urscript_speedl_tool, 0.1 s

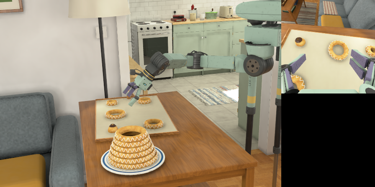R -89 503 1553, -67 75 -3, -17 -12 98, 120. Base. Camera 614, -1 29 96, 100 5 0

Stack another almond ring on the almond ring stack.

speedl(in_tool([-0.020, 0.140, 0.117, -0.08, 0.00, 0.24]), a=5)
rq_move(0)
set_base([0.000, 0.000, 0.00])
